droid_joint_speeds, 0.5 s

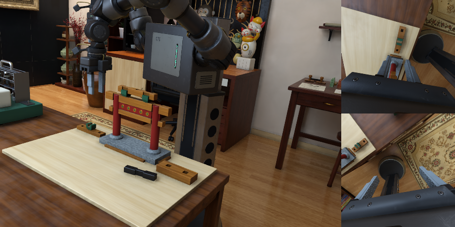R joints 170 22 -143 131 -36 47 -172, 358 -220 1096, 1 0 -100, -1 -100 0, 110. L joints 123 6 -114 104 -63 27 -64, 477 55 947, 0 1 -100, -95 -32 0, 37. Torso joints 626. Camera 922 1043 1209, -60 -74 -30, -79 61 9

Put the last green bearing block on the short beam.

[0.00, 0.00, 0.00, 0.01, 0.00, -0.01, 0.00, 0.00, -0.34, -0.15, -0.14, -0.13, 0.12, -0.31, -0.01, 0.66, 0.002]
